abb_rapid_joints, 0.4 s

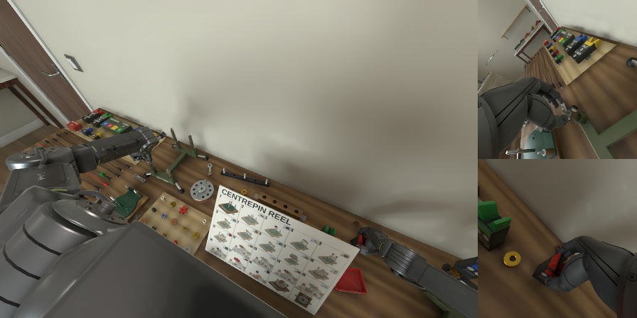R joints 53 52 -101 84 -164 27 -102, 508 -281 871, 0 0 -100, 99 12 0, 31, tips 13 17 104, 20 60 105, 5 61 105, -8 34 56, -18 33 50. L joints 16 73 -41 72 39 -67 105, 379 652 960, -1 -1 -100, 6 -100 1, 20, tips 12 -23 104, 20 -56 105, 6 -56 105, -8 -34 56, -18 -33 50. Torso joints 919. Base. Head 28 50. Camera 121 38 1585, 56 30 -77, 47 -88 0
T_ROB_R: MoveAbsJ [53.3,51.5,-101.1,83.6,-164.2,27.2,-101.9], vmax, fine, tool0;
T_ROB_R: g_MoveTo 30.8;
T_ROB_R: Set_thumb [12.9,17.2,104.2];
T_ROB_R: Set_index [19.8,60.4,105.1];
T_ROB_R: Set_middle [5.4,60.7,105.3];
T_ROB_R: Set_ring [-8.4,33.9,55.7];
T_ROB_R: Set_little [-17.6,32.5,49.7];
T_ROB_L: MoveAbsJ [15.9,72.6,-41.2,72.4,39.4,-66.6,105.0], vmax, fine, tool0;
T_ROB_L: g_MoveTo 20.4;
T_ROB_L: Set_thumb [12.5,-22.9,104.3];
T_ROB_L: Set_index [20.4,-55.9,104.9];
T_ROB_L: Set_middle [5.6,-56.0,105.5];
T_ROB_L: Set_ring [-8.0,-33.8,55.8];
T_ROB_L: Set_little [-18.1,-33.2,49.6];
Set_torso [919.0];
Set_base [0.0,0.0,0.0];
Set_head [28.3,50.0];

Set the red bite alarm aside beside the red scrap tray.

T_ROB_R: g_MoveTo 23.8;
T_ROB_R: Set_thumb [12.9,17.8,104.3];
T_ROB_R: Set_index [19.8,54.1,105.2];
T_ROB_R: Set_middle [5.4,56.9,105.4];
T_ROB_R: Set_ring [-8.5,34.3,55.4];
T_ROB_R: Set_little [-18.1,32.5,50.4];
T_ROB_L: g_MoveTo 20.3;
T_ROB_L: Set_thumb [12.7,-22.6,104.4];
T_ROB_L: Set_index [19.9,-56.5,104.9];
T_ROB_L: Set_ring [-8.1,-33.5,55.3];
T_ROB_L: Set_little [-17.2,-33.3,50.3];
Set_base [0.0,0.1,0.0];
